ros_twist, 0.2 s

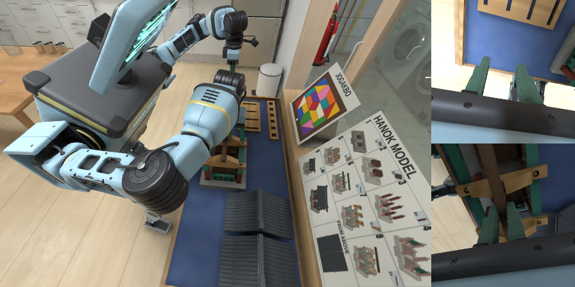R 458 9 1001, -1 0 -100, 99 14 -1, 13. L 402 363 1033, 0 0 -100, 15 -99 0, 39. Base. Camera 549 -438 1506, -18 62 -76, 96 27 -1

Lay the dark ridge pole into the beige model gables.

right_twist: {linear: {x: 0.000, y: 0.000, z: -0.015}, angular: {x: 0.00, y: 0.00, z: 0.00}}
right_gripper: {position: 0.000}
left_twist: {linear: {x: 0.000, y: 0.000, z: 0.000}, angular: {x: 0.00, y: 0.00, z: 0.00}}
left_gripper: {position: 0.039}
cmd_vel: {linear: {x: 0.000, y: 0.000}, angular: {z: 0.00}}
